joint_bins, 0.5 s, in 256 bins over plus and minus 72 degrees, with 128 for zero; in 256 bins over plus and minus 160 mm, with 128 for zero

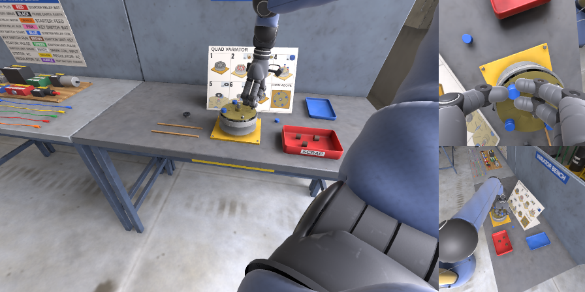R joints -3 124 -5 109 -68 33 11, 555 -661 112, 0 9 -100, -24 97 8, 8, tips 0 -17 157, 15 14 160, -15 14 160. Torso joints 537. Base. Head -43 39. Camera 117 -67 484, 57 -53 -63, -68 -73 0

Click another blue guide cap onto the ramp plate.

128 127 128 129 129 126 129 0 128 128 128 128 128 128 128 128 128 128 128 128 128 128 128
